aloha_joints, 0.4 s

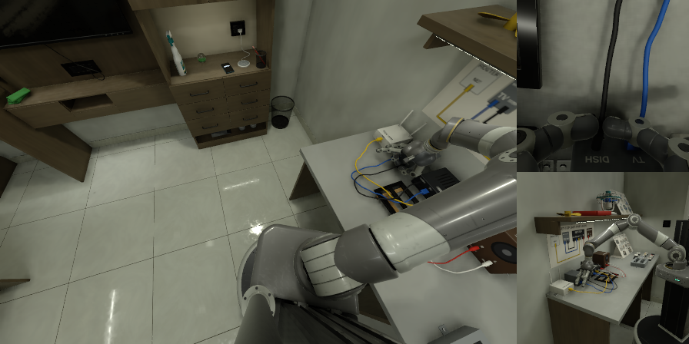R joints 62 51 33 81 -41 59 -74, 579 -423 33, 13 2 -99, 83 54 12, 3, tips 0 -17 158, 30 108 169, 0 10 159, -30 107 170. Torso joints 668. Base. Camera 7 168 741, 51 9 -86, 18 -98 0
[1.088, 0.889, 0.572, 1.408, -0.710, 1.033, -1.297, 0.02, 0.000, -0.017, 0.158, 0.030, 0.108, 0.169, 0.000, 0.010, 0.159, -0.030, 0.107, 0.170, 0.668, 0.000, 0.000, 0.000]

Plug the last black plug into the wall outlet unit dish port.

[1.088, 0.889, 0.573, 1.408, -0.710, 1.034, -1.299, 0.11, 0.000, -0.021, 0.158, 0.030, 0.125, 0.157, 0.000, 0.018, 0.160, -0.030, 0.124, 0.157, 0.668, 0.000, 0.000, 0.001]
